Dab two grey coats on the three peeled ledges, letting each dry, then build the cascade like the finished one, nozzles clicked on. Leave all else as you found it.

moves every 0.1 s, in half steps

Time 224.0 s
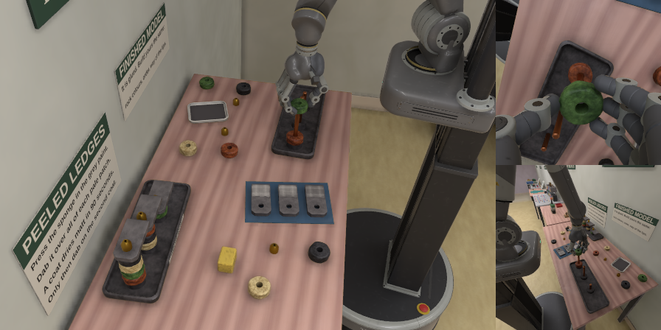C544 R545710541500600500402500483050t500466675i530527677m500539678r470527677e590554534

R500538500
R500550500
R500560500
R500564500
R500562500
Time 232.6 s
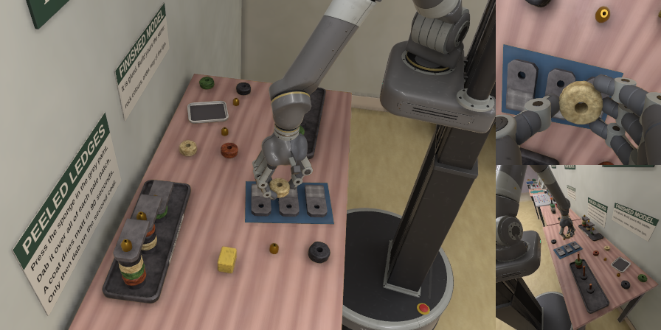C544 R527722470499600499402499483048t500467675i530526677m500538679r470527677e580573489

R523472601
R523472601
R521470600
R521470600
R523472601
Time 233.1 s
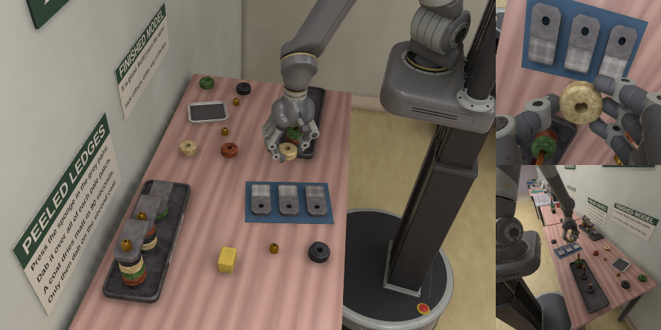C544 R534714498499600499402499483048t500467675i530526677m500538679r470527677e585562506

R523472601
R521470600
R521472600
R521474600
R520476598
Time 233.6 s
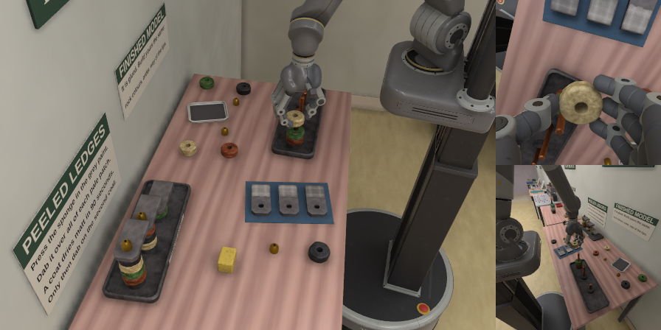C544 R541707525499600499402499483048t500467675i530526677m500538679r470527676e592554523

R520482593
R519492583
R512506555
R505518530
R502516510
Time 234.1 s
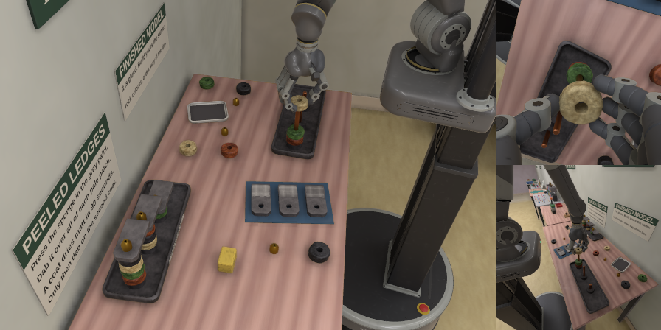C544 R544707541500600499402500483048t500467675i530526677m500538679r470527677e594553531

hold
Rt500509498i500499500m500485497r500499500
R500498500
hold
R500504500
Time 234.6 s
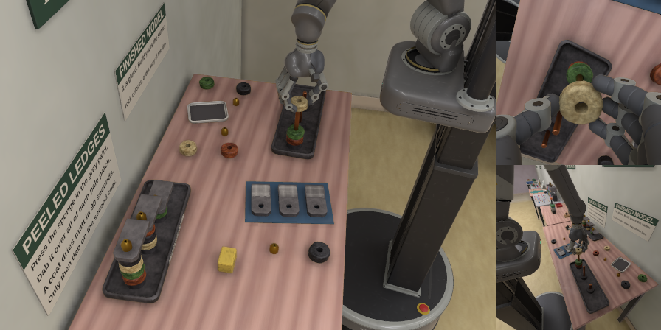C544 R544708541500600500402500483048t500467675i530526677m500538679r470526676e593553530

R500510500
R500512500
R500516500
R500528500e470514492
R500542500
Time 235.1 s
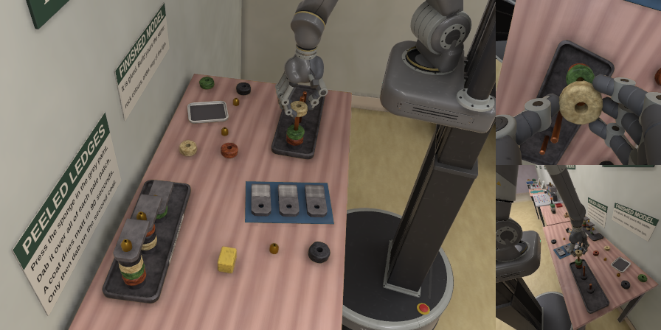C544 R544714541500600500401500483048t500467675i530525677m500538679r470526676e588555530

R500554500
R499558502
R499550502
R500538500
R500528500
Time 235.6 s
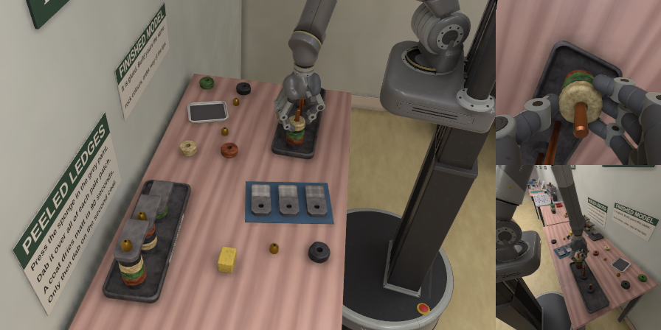C544 R544727541500600500401500483048t500466675i530525677m500538679r470526676e574563532

R500518500
R500508500
hold
hold
Rt500505499m500492499
Rt500499500m500499500
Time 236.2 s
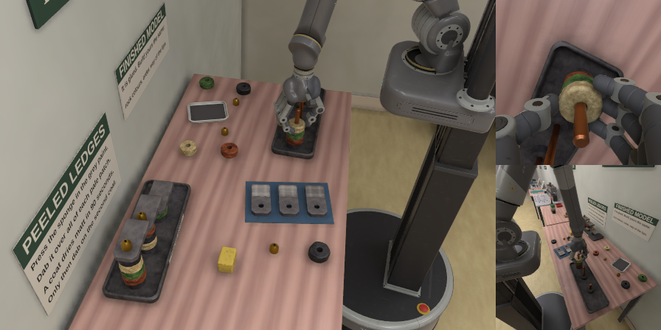C544 R544729541500600500402500483048t500466676i530525677m500538679r470526676e572565533

Rt500498500i500502500m500501500r500502500
R500498500t500497500i500503500m500503500r500503500
Rt500497500i500505500m500504500r500505500
R502496501t500493500i500512501m500507500r500511501
R502488501t500490500i500515501m500507499r500514501
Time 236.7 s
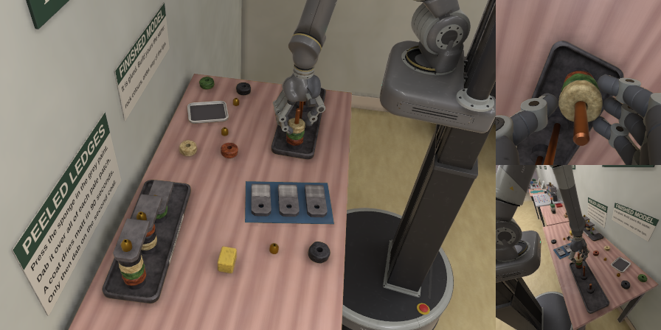C544 R544728541500600500401500483060t500460676i530534677m500544679r470534677e572565533

R501480498t500492500m500503499r500512501
R500478487i500507500m500500499
R501482471r500504500
R501488440i500502500m500499500
R505496411
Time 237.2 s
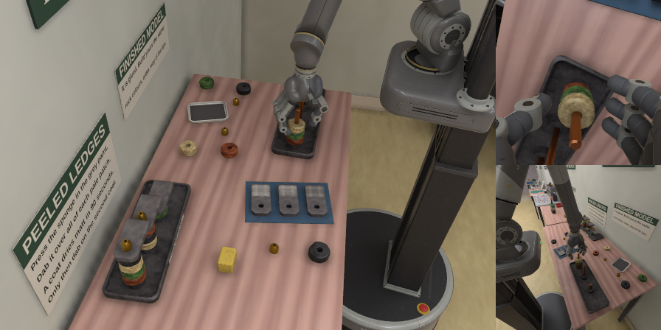C544 R545723532500600500401500483068t500454676i530544678m500545678r470544678e578561527

R509500397
R513504394
R514508397
R511508398
R509508397
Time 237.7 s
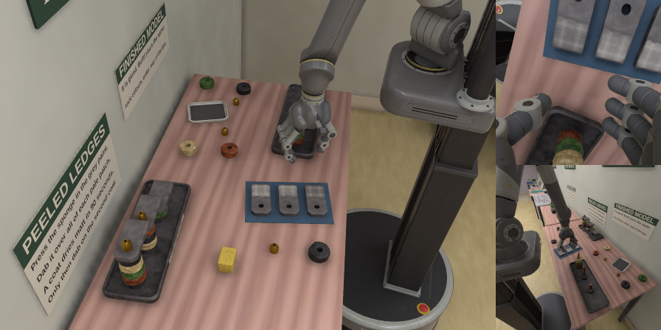C544 R547725503500600501401500483067t500454676i530544678m500545678r470544678e582563507

R509508397
R509508397e524518434
R507508396e526520435
R509510397e526522439
R509508397
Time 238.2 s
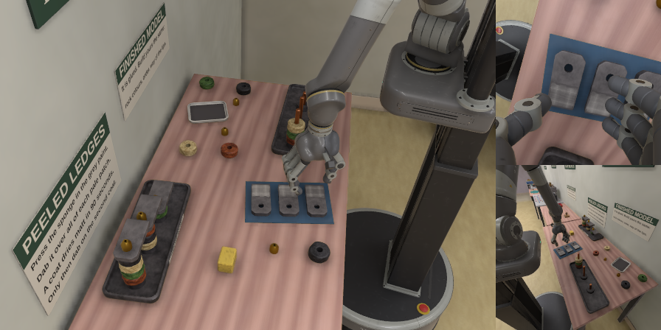C544 R549728474500600501401500483067t500454676i530544678m500545678r470544678e589569489

R509508397
R509508397
R509510397
R508512399
R507514405
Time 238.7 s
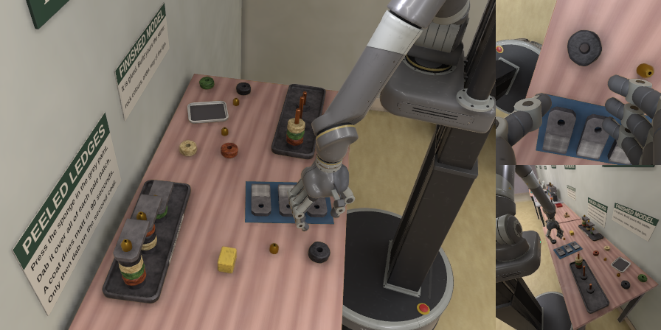C544 R551731446500600501401500483067t500454676i530544678m500545678r470544678e596577473

R507518414
R506522434
R504522457
R501514480
R500504496
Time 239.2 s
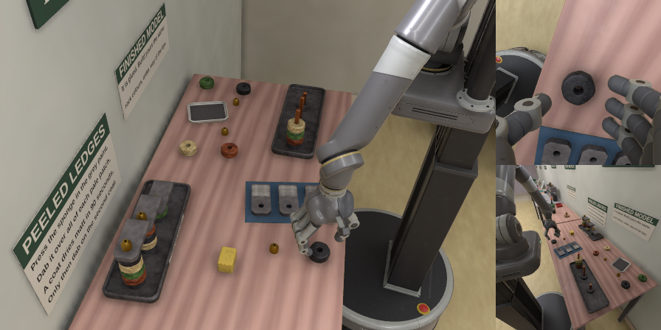C544 R552735432500600501401500483067t500454676i530544678m500545678r470544678e598585465

hold
hold
hold
R499520502
R499540502
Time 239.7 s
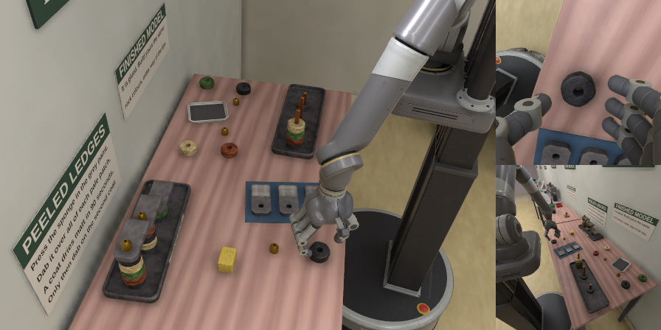C544 R552738433500600500401500483067t500454676i530544678m500545678r470544678e597586465

R500548500
R502544501
R501532503
R500522500e496516491
R501512498e501510494
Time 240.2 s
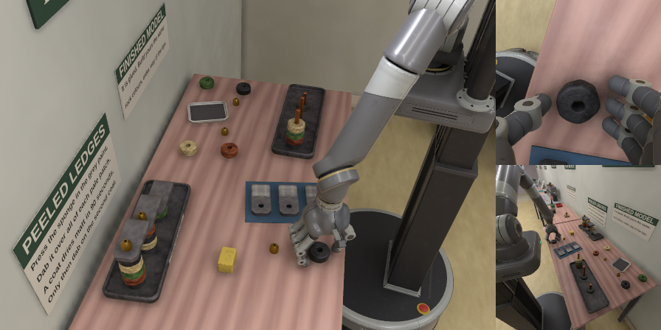C544 R552747433500600500401500483067t500454676i530544678m500545678r470544678e593593461

Re501502498
hold
R499498502
hold
hold
Rt500508500i500492500m500492500r500492500
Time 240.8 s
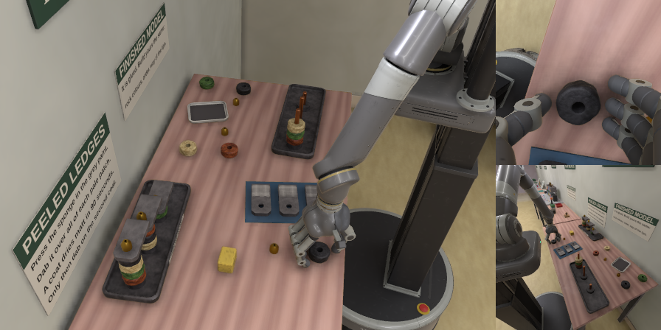C544 R552748433500600500401500483067t500454676i530544678m500545678r470544678e593593461

Rt500512500i500488500m500488500r500488500
Rt500512500i500488500m500488500r500488500
Ri500494500m500494500r500494500
Rt500502499i500501500m500499499r500502500
Rt500506498i500501500m500496499r500501500
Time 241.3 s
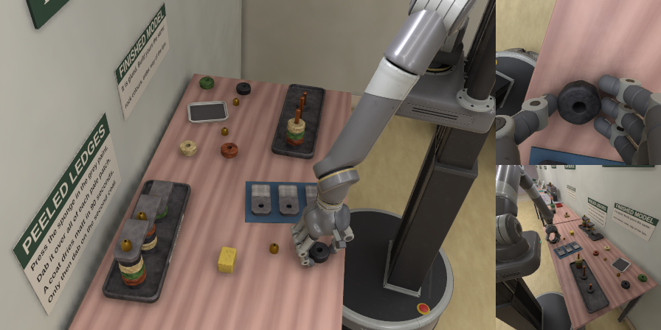C544 R552748433500600500402500483052t500463676i530533678m500538678r470534678e593593461

Rt500509497i500499499m500493498r500499499
hold
R500498500t500510498i500495499m500490498r500495499
R500496500
R500484504m500488498
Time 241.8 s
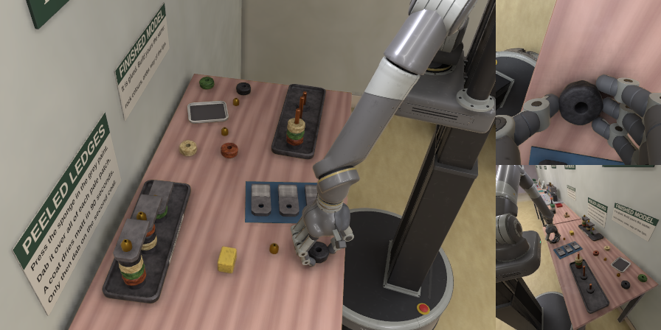C544 R552747433500600500401500483050t500466675i530529677m500539678r470530677e593593461

R499466515m500487498r500498500
R497452537t500509498i500499500
R494450566i500499500m500486498
R492454588
R493458595
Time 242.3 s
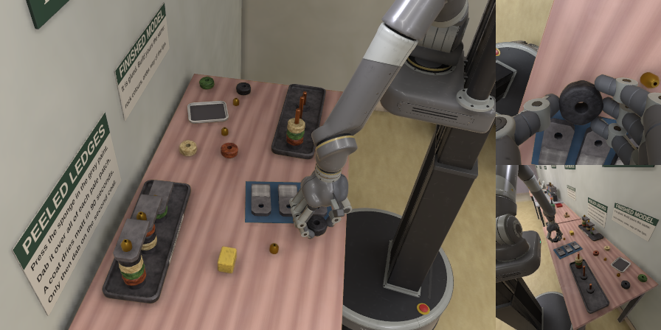C544 R551736446499600500402499483050t500466675i530528677m500539679r470528677e593581471

R493462595
R492464597
R492466597
R492466597
R492466597e499464555
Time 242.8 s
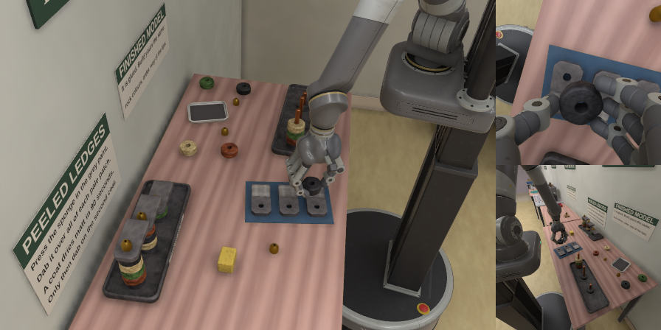C544 R549725475499600499402499483050t500466675i530528677m500539679r470528677e590568488

R491464598e503466557
R492464597e503468560
R492466597e503470560
R492466597e507472557
R492466597e512474557
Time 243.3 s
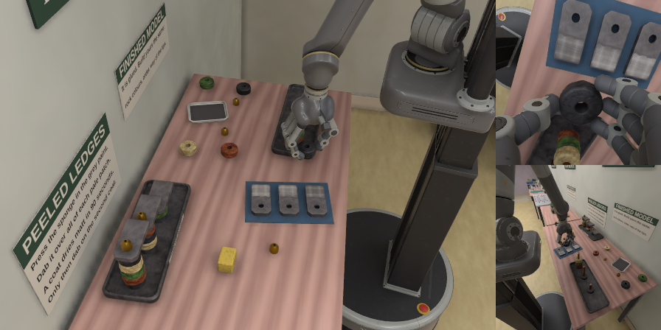C544 R547716502500600499402499483050t500466675i530528677m500539679r470528677e591559506

R492466597e514476556
R492466597e516480553
R490466596e514482547
R488468595e512486544
R489474593e507490539
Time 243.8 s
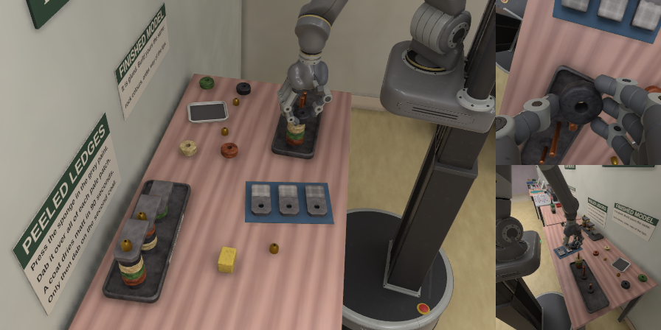C544 R545707528500600499402500483050t500466675i530528677m500539679r470528677e595553521

R492482588e504496533
R495496567
R498512539
R498516517
R500510504
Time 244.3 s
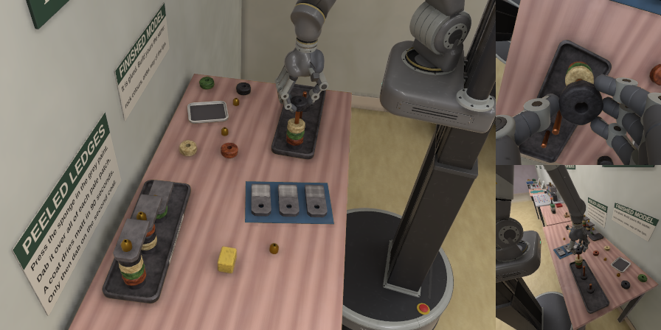C544 R544707541500600500402500483050t500466675i530528677m500539679r470528677e593553527

hold
hold
hold
R500504500
R502508501
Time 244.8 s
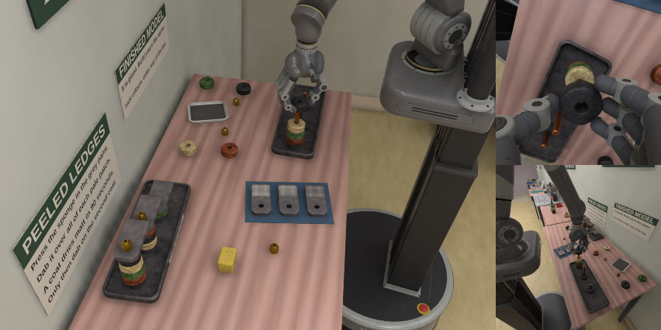C544 R544708541500600500402500483050t500466675i530528677m500539679r470528677e592554526

R502512501
R500516500t500509499i500499500m500485497r500499500
R500530500
R500542500
R500544500
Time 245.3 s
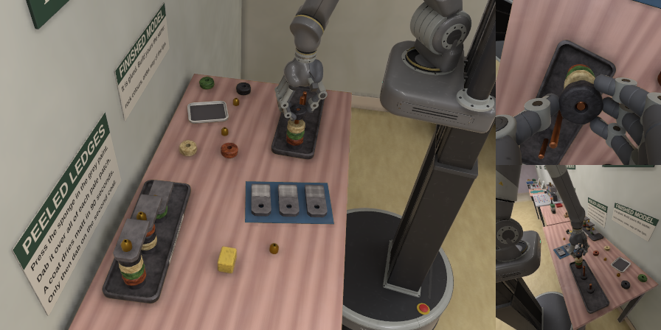C544 R544716541500600500401500483050t500466676i530527677m500539679r470527677e585557526

R500538500
R500528500
R500518500
R500510500
hold
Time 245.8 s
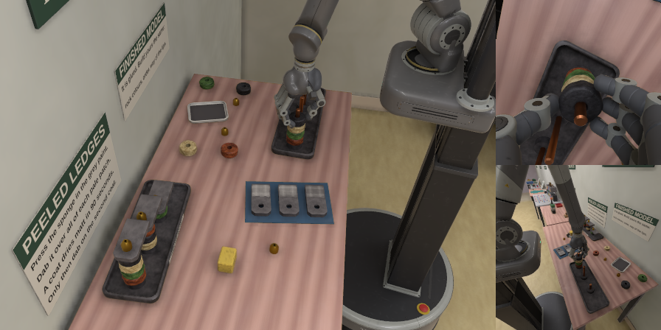C544 R544722541500600500402500483050t500466676i530527677m500538678r470527677e578561528

R502500501
hold
Rt500508498i500499500m500488498r500499500
R500500500t500503499m500496499
R500498500t500499500i500501500m500501500r500501500
Rt500498500i500503500m500502500r500503500
Rt500497500i500505500m500503500r500505500
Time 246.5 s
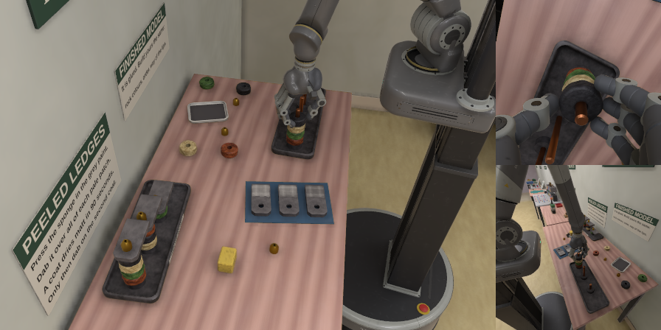C544 R545722541500600500401500483054t500464676i530528677m500541679r470529677e578561528

R500498500t500496500i500505500m500504500r500505500
R500492500t500489500i500514501m500509500r500513501
R497472501t500491500i500513501m500506500r500513501
R493448501i500510501m500501500r500510501
R470432496m500497500
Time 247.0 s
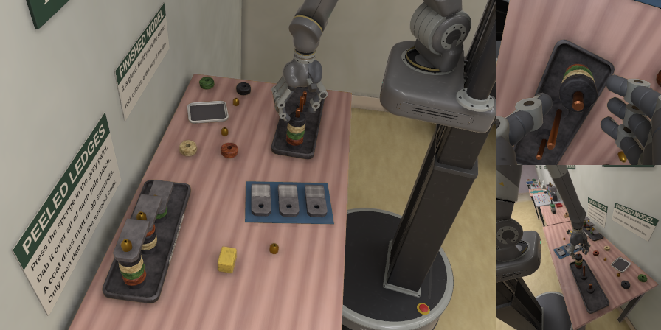C544 R543714541500600500401500483069t500454676i530543678m500547679r470543678e584557527

R443432494
R415460491i500502500
R398492489
R392514488e429544476
R394526489r500501500e425550476
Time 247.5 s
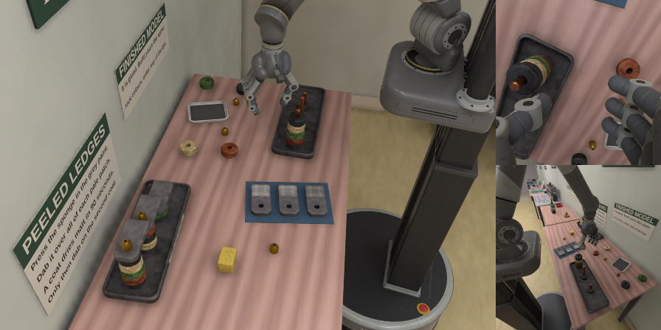C544 R518708539501600500401501483068t500454676i530544678m500545679r470544678e579561522

R397530491
R397532491
R397534491
R398534489
R398532489
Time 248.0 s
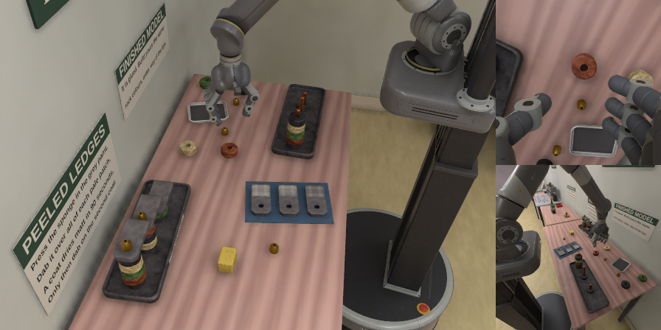C544 R490717537501600500401501483068t500454676i530545678m500545679r470544678e560578519

R398532489
R400536490
R403540492
R410546493e451588500
R420550494
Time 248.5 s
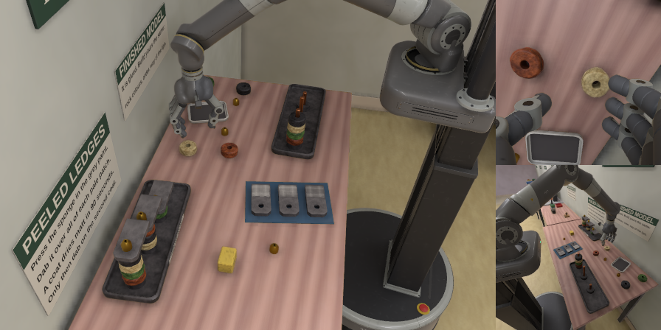C544 R464728534501600500401501483068t500454676i530545678m500545679r470544678e544600519

R447548494
R472542497
R489524499
hold
hold
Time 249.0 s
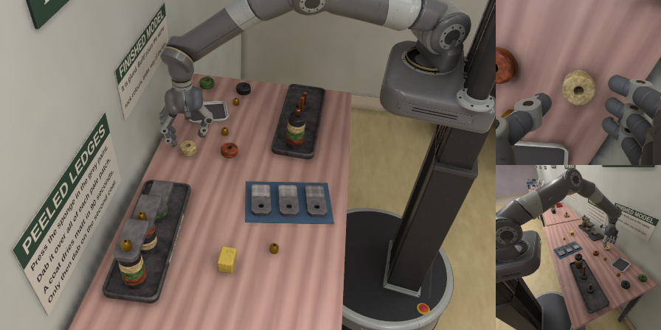C544 R458735534500600500401500483068t500454676i530545678m500545679r470544678e539612520

hold
hold
R499522502
R499542502
R500548500
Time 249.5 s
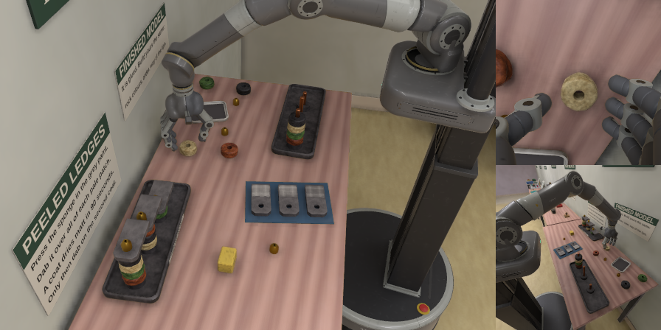C544 R458741534500600500401500483068t500454676i530545678m500545679r470544678e538615521

R500542500
R500532500
R500524500
hold
R503504499
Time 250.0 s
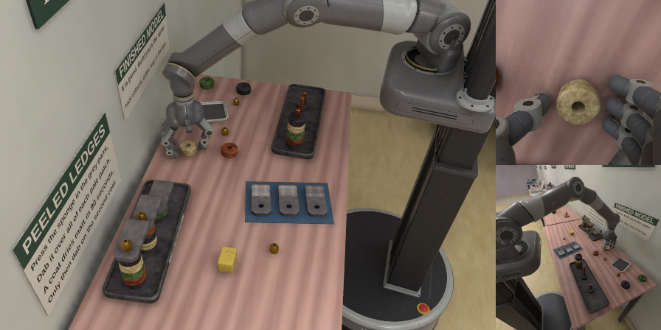C544 R457748534500600500402500483068t500454676i530545678m500545679r470544678e536620521

hold
R500500500
Rt500504500i500496500m500495499r500496500
Rt500512500i500488500m500487499r500488500
Rt500512500
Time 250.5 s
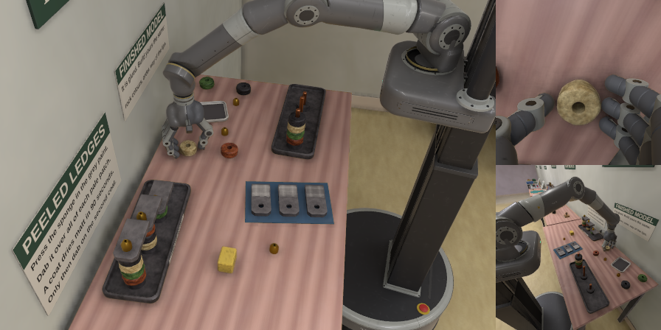C544 R458748534500600500402500483054t500460676i530538678m500537678r470538678e536620521

Rt500512500i500488500m500488500r500488500
Rt500501499i500501500m500501500r500501500
Rt500504498i500501500m500498499r500501500
Rt500509497i500500499m500495498r500500499
Rm500493498
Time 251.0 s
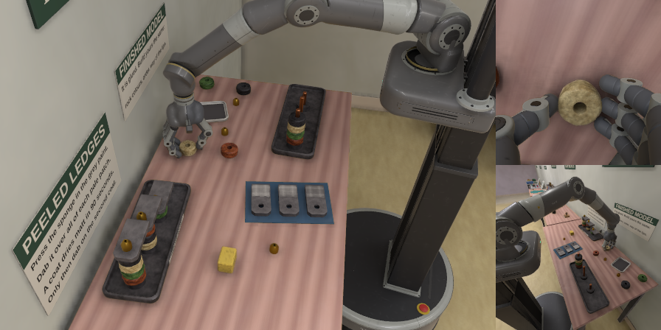C544 R458748534500600500401500483049t500464675i530534678m500537678r470533678e536620521

Rt500510498i500495499m500490498r500495499
R500498500m500489498
R502492501m500488498
R510474503t500509498i500498500m500487498r500498500
R521458508i500498500
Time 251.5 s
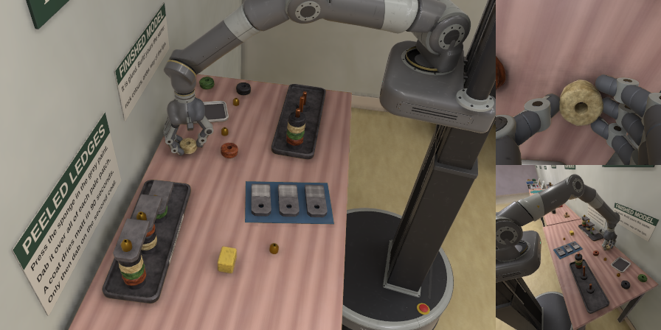C544 R459744534500600500402500483048t500467675i530529677m500538678r470528677e537618521

R547450517
R573452528
R587458532
R592462535e539420506
R592466535
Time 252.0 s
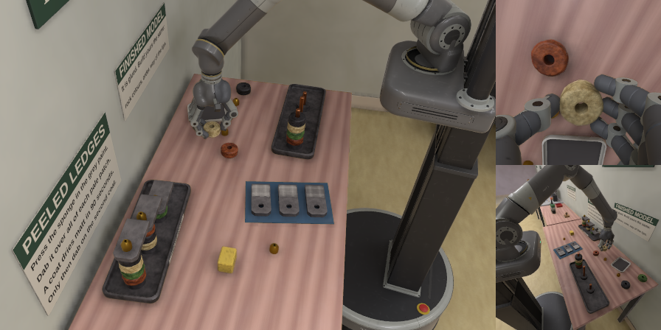C544 R480733542499600500402499483048t500467675i530527677m500538678r470528677e546595522

R592466535
R592468535
R592468535
R592468535
R592468535
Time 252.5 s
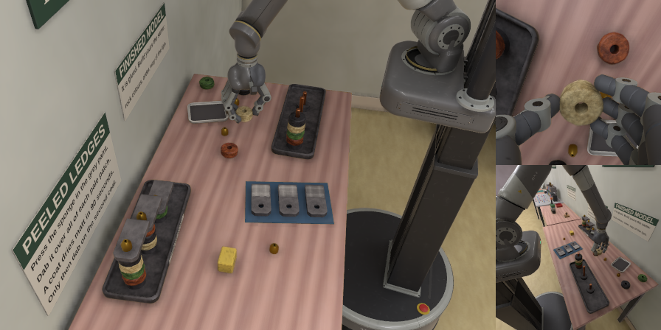C544 R506724551499600500402499483048t500467675i530527677m500538678r470528677e559576528

R589468536m500485497r500499500
R589468536
R592468535
R592468535
R590470534e555462514
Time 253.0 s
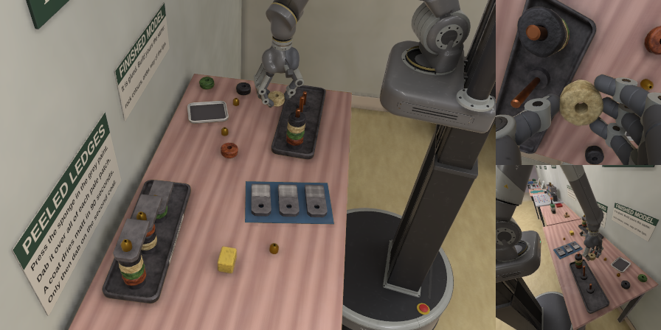C544 R528716559499600500402499483048t500467675i530527677m500538678r470527677e575563535

R588474533
R583480531
R575488529
R550504521
R524518510
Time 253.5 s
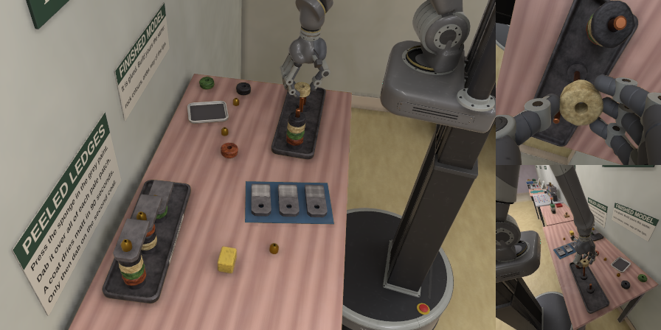C544 R550713567499600500401499483048t500467675i530527677m500538678r470527677e587555540

R507516504
hold
hold
R500504500
R500510500
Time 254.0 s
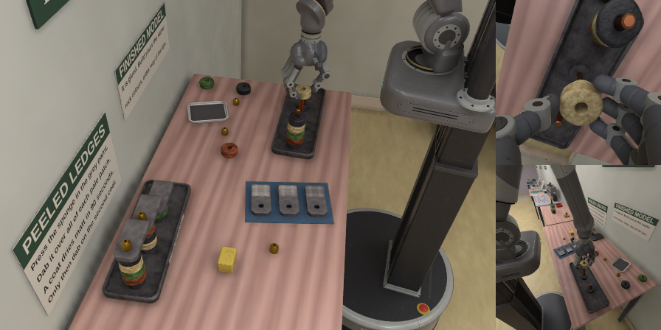C544 R550715567500600500402500483048t500467675i530527677m500538678r470527677e585556541

R500512500
R502516501
R500528500
R498540499
R500552500
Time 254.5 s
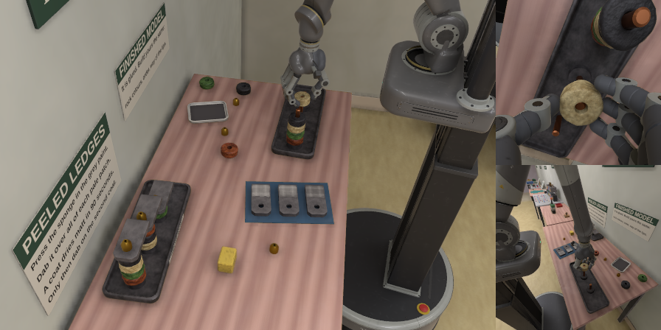C544 R550723567500600500402500483048t500467675i530527677m500538678r470527677e579560544

R500560500
R500562500
R500560500
R500548500
R500536500
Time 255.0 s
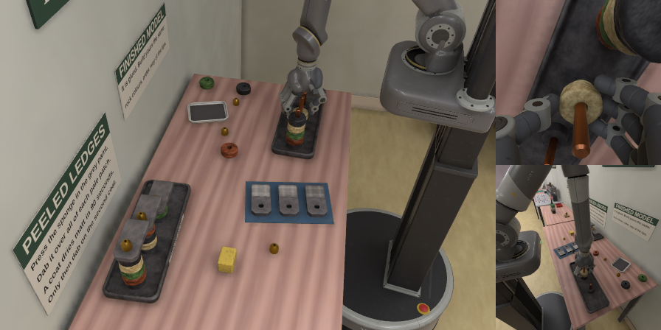C544 R550739567500600500402500483048t500466675i530527677m500537678r470527677e566572555

R502526501
R500518500
R500508500
R500502500
hold
